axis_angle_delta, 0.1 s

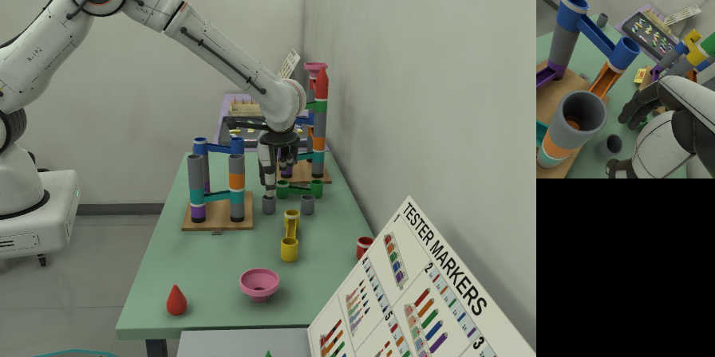R 666 60 84, 0 0 -100, 23 97 0, 63, tips 21 24 177, 34 108 178, 9 108 178, -14 57 93, -30 56 84. Base. Camera 359 -988 556, 26 89 -38, 96 -28 0

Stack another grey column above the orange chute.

position: 0.0 0.0 -0.6; rotation: -0.04 0.10 -0.99 0.5; gripper: 5.9; thumb: 0.0 0.4 0.0; index: 0.0 -0.1 0.0; middle: 0.0 -0.2 0.0; ring: 0.0 0.0 0.0; little: 0.1 0.0 0.0
base: 0.0 0.0 0.0
